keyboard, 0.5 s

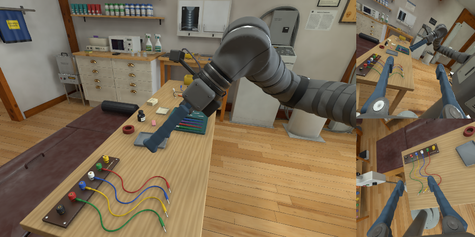R -35 232 332, -62 79 1, 28 22 93, 70. L -133 185 49, 38 7 92, 89 -28 -35, 124. Camera 484, 1 48 88, 100 -3 0

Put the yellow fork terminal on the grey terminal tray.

R> a89 f68 w11 i5 q1 l2 x54
